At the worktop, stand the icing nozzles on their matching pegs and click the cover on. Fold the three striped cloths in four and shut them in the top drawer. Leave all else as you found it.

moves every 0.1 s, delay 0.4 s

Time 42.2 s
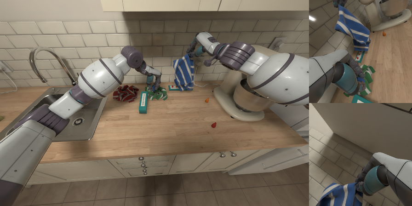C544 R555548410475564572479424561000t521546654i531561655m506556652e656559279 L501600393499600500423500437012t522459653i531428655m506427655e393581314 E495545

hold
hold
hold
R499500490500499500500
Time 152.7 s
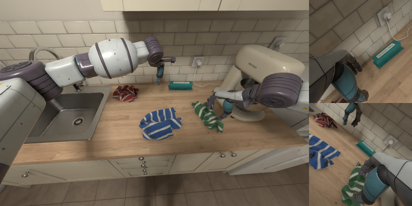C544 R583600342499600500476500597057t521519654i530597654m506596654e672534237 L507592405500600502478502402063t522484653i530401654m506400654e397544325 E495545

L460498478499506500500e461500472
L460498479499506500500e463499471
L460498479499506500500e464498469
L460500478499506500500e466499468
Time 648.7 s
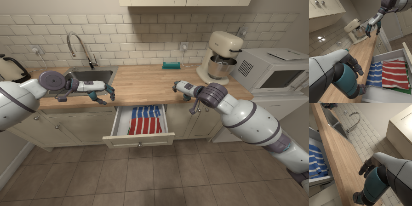C544 R540604380510581558435461566059t521518653i530598654m506598654e638608268 L432603369522597514419526447030t521467653i530417655m506417654e337564255 E495545

R455512474509492492500e474522501
R456511473509492492500e474521500
R458512473510492492500e476520497
R462513472510492491500e479519495
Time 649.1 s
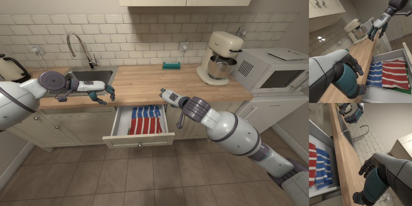C544 R523607372513572568425462554059t521518653i530598654m506598654e630616270 L432603369522597514419526447030t521467653i530417655m506417654e337564255 E495545

R465513471510492491500e482517493
R469513469510492492500e486514490
R473515467510492491500e490512487
R475516462510492491500e493511483
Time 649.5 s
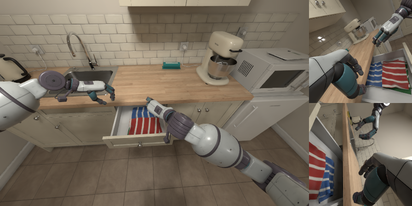C544 R502613360513559580414467538059t521518653i530598654m506598654e617627269 L432603369522597514419526447030t521467653i530417655m506417654e337564255 E495545

R476518457510491491500
R478519453511491490500
R480520452511491490500
R484521455511491490500
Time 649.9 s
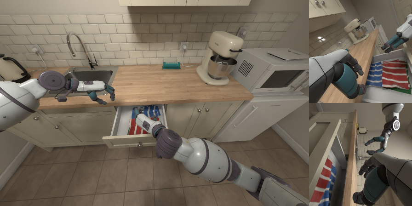C544 R490617349511546588407473526059t521518653i530598654m506598654e613631265 L432603369522597514419526447030t521467653i530417655m506417654e337564255 E495545

R488522461511491490500e508501481
R494524472509492492500e512497486
R499526481507494494500e514495488
R504530488505496496500
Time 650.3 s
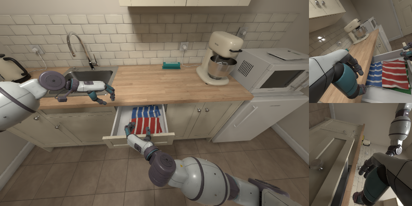C544 R480624330505531595402485510059t521518653i530598654m506598654e611636255 L432603369522597514419526447030t521467653i530417655m506417654e337564255 E495545

R507533492503497497500
R507533495502498498500
R506531497
R504528500501499499500
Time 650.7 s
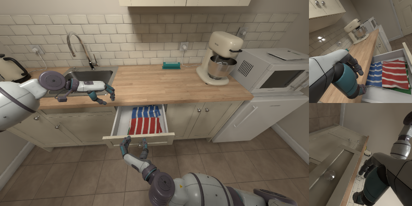C544 R476634318498518598400496498059t521518653i530598654m506598654e614636248 L432603369522597514419526447030t521467653i530417655m506417654e337564255 E495545

R503526501e502500495
R502522502e500501498
R500519502
R500513503
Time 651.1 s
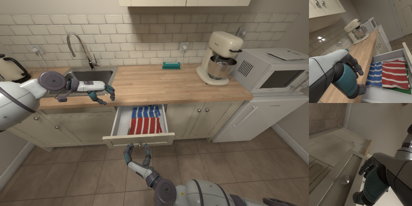C544 R479649315495514599400500495059t521518653i530598654m506598654e618635240 L431603369522597514419526447030t521467653i530417655m506417654e337564255 E495545

R500509503
hold
R500502500
hold
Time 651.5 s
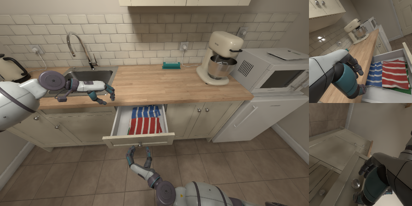C544 R479657315495514599400500495059t521518653i530598654m506598654e618636238 L432603369522597514419526447030t521467653i530417655m506417654e337564255 E495545

hold
R500500503
R499500505
R499500508
R499500510
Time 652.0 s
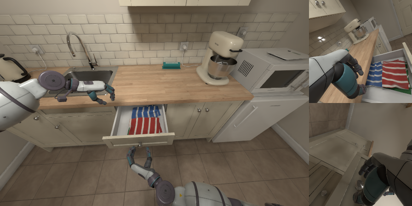C544 R479659316495514599400501495059t521518653i530598654m506598654e618636238 L432603369522597514419526447030t521467653i530417655m506417654e337564255 E495545

R499500510499500501500
R499501509
R499500507
R500500505
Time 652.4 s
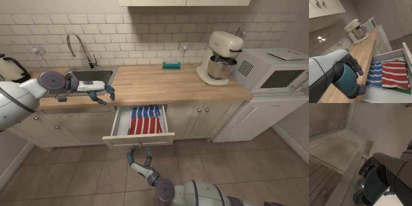C544 R479659319495514599400501495059t521518653i530598654m506598654e617636240 L432603369522597514419526447030t521467653i530417655m506417654e337564255 E495545

R500500503
hold
hold
hold
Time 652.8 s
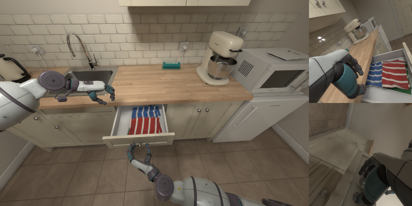C544 R478659322495514599400500495059t521518653i530598654m506598654e617636241 L432603369522597514419526447030t521467653i530417655m506417654e337564255 E495545

Rt500505500i500497500m500497500
Rt500506500i500495500m500495500
hold
Rt500504500i500495500m500495500
Rt500503500i500495500m500495500
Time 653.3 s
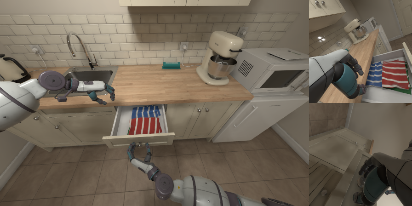C544 R479659322495514599400500495059t521518653i530598654m506598654e617636241 L432603369522597514419526447030t521467653i530417655m506417654e337564255 E495545

Rm500495500
Rt500503500i500496500m500495500
Ri500496500m500495500
Rt500503500i500496500m500495500
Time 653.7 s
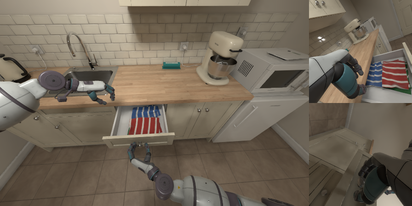C544 R479659322495514599400500495045t522525653i530591654m506591654e617636241 L432603369522597514419526447030t521467653i530417655m506417654e337564255 E495545

Rt500503500i500496500m500495500
Rt500503500i500496500m500495500
Rt500503500i500496500m500495500
Rt500503500i500495500m500495500
